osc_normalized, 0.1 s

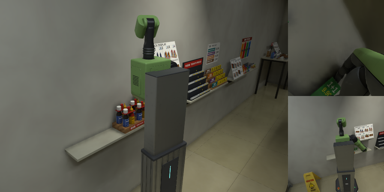R 548 -558 71, 68 -33 -66, 72 10 69, 15, tips 15 26 124, 15 68 125, 6 44 74, -10 40 66. Base. Camera -849 740 844, 73 -58 -36, -62 -79 2

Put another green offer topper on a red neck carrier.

[0.001, -0.003, -0.023, 0.007, 0.000, -0.009, 0.69, 0.000, 0.000, 0.000, 0.000, 0.000, 0.000, 0.000, 0.000, 0.000, 0.000, 0.000, 0.000, 0.000, 0.000, 0.000]
